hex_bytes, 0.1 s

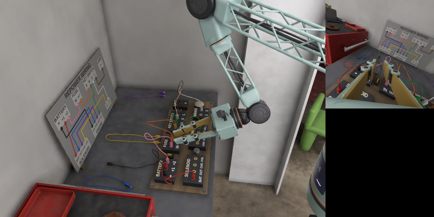R 26 843 893, -93 37 2, -6 -20 98, 29. Base. Camera 1027, -3 61 79, 100 6 0

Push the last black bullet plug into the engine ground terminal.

87883280884779370ED5C800800800
